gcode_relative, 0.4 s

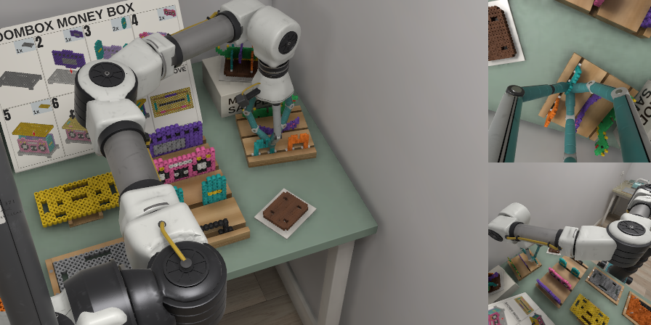R 535 -543 836, 0 -1 -100, 99 -17 0, 2, tips 0 -8 199, 5 4 198, -5 4 199. Base. Camera -527 -46 2101, 61 -25 -75, -37 -93 1

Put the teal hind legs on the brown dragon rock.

G91 G1 X-2.0 Y0.3 Z24.0 A0.1 B0.1 C-0.5 S0.0
M100 (index) 1.4 -0.6 -0.3
M100 (middle) -1.2 -1.6 0.6
